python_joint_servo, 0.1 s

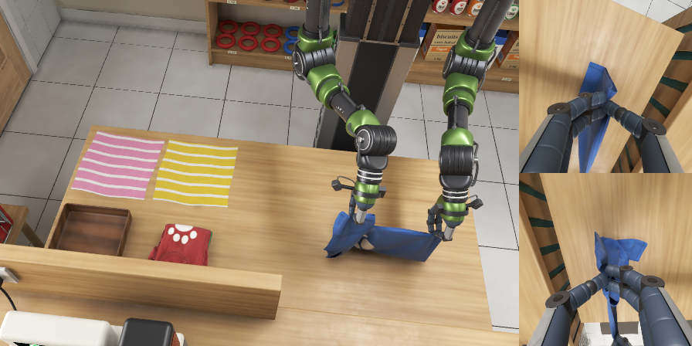R joints -27 -1 105 -20 -66 -150, 497 -49 259, 5 0 -100, -100 1 -5, 0, tips 0 -4 141, 12 8 145, -12 7 144. L joints -11 -8 104 -20 -57 -151, 489 181 210, 5 1 -100, 97 24 5, 0, tips 0 5 141, 12 -7 144, -12 -6 144. Torso joints 845. Base. Camera 1133 -276 1356, -56 -3 -83, -11 99 4
right.servo_j([-0.477, -0.014, 1.832, -0.355, -1.152, -2.624])
right.gripper.move(0.000)
right.move_thumb(0.000, -0.004, 0.141)
right.move_index(0.012, 0.008, 0.145)
right.move_middle(-0.012, 0.007, 0.144)
left.servo_j([-0.184, -0.134, 1.812, -0.341, -0.999, -2.635])
left.gripper.move(0.000)
left.move_thumb(0.000, 0.005, 0.141)
left.move_index(0.012, -0.007, 0.144)
left.move_middle(-0.012, -0.006, 0.144)
torso.move(0.845)
base.move(0.000, 0.000, 0.000)

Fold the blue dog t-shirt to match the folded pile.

right.servo_j([-0.483, -0.046, 1.868, -0.359, -1.159, -2.619])
right.move_thumb(0.000, 0.007, 0.135)
right.move_index(0.012, -0.003, 0.140)
right.move_middle(-0.012, -0.003, 0.139)
left.servo_j([-0.201, -0.164, 1.838, -0.353, -1.003, -2.615])
left.move_thumb(0.000, -0.007, 0.135)
left.move_index(0.012, 0.004, 0.139)
left.move_middle(-0.012, 0.005, 0.139)
base.move(0.008, 0.003, 0.000)
